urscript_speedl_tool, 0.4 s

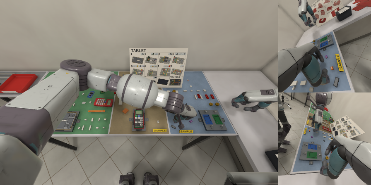R 579 531 292, 0 100 1, -90 -1 43, 12, tips 24 35 133, 26 80 135, 9 54 93. L 268 624 258, 0 100 0, -96 0 -27, 17, tips 24 -32 133, 25 -85 135, 9 -54 92. Base. Head 0 53. Camera 666, 0 80 60, 100 0 0

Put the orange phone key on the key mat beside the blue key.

speedl(in_tool([0.000, 0.000, 0.000, 0.00, 0.00, 0.00]), a=5) # right
rq_move(230) # right
set_thumb([0.000, 0.000, 0.000]) # right
set_index([0.000, 0.000, 0.000]) # right
set_middle([0.000, 0.000, 0.000]) # right
speedl(in_tool([0.026, 0.002, 0.028, 0.00, 0.00, 0.00]), a=5) # left
rq_move(233) # left
set_thumb([0.000, -0.013, 0.000]) # left
set_index([0.001, 0.013, 0.000]) # left
set_middle([0.000, 0.000, 0.000]) # left
set_base([0.000, 0.000, 0.000])
set_head([0.00, 0.00])
